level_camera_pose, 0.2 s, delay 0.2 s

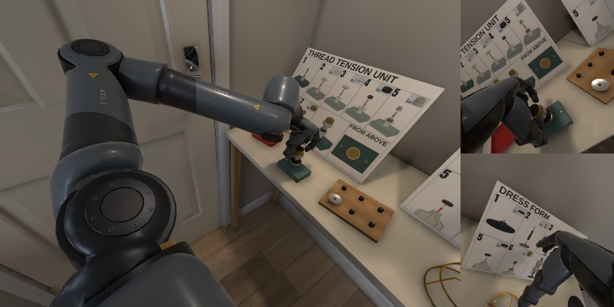R 514 244 154, 0 100 0, 98 0 22, 96, tips 17 -13 122, 29 106 123, 6 107 125, -18 107 121. L 201 393 438, -1 100 -1, -83 -2 -55, 21, tips 17 -20 108, 26 -72 109, 6 -44 75, -13 -40 66. Camera 471, 0 67 74, 100 0 0
R628561288500600500598500522096t500500500i500500500m500500500r500500500 L550598360499600499417498445021t500500500i500500500m500500500r500500500

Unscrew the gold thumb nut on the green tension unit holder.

R628561289 L550598360499600498400499506019t500499500i500501500r500500499
